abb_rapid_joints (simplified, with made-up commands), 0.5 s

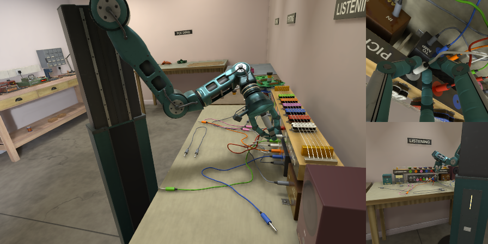R joints -65 21 93 -53 -101 -80, 389 370 153, 37 21 -90, -71 70 -12, 14, tips 0 -19 153, 11 6 153, -13 7 153. Torso joints 811. Base. Camera 763 -252 505, -77 52 -38, 59 80 -10
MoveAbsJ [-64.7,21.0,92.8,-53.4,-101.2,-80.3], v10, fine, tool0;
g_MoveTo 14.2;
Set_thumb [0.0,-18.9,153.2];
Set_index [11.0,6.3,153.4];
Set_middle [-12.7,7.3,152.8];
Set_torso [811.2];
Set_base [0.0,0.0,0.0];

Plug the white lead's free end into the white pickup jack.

MoveAbsJ [-63.7,22.7,90.8,-52.0,-100.9,-82.3], v20, fine, tool0;
g_MoveTo 0.0;
Set_thumb [0.0,-0.8,144.0];
Set_index [-10.3,-6.0,138.7];
Set_middle [7.8,-5.1,139.3];
